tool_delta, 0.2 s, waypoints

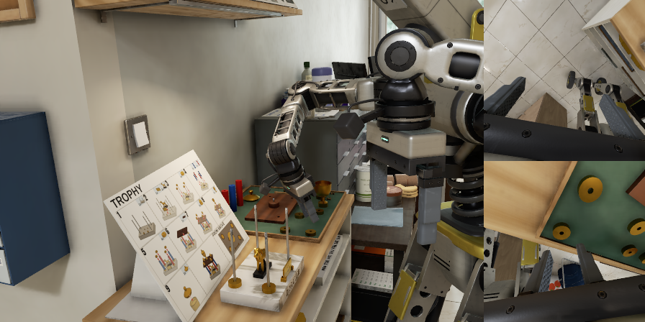R 162 468 1145, 36 93 11, -31 0 95, 36. L 196 230 542, 0 100 0, -18 0 98, 110. Base. Camera 535, -2 25 97, 100 6 0

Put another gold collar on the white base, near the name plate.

R510500525499500499500 L500500500 B500500500
